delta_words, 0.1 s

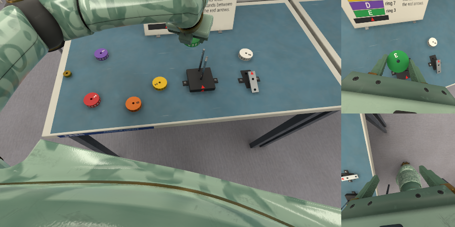R 472 357 118, 0 100 0, 35 0 -94, 110. L 67 359 444, 19 82 54, 94 0 -33, 56. Base. Head 12 64. Camera 543, 0 90 43, 100 0 0

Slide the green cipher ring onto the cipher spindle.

R right 0 L right 30 up 21 near 29 cw 13 close 10 B500500500
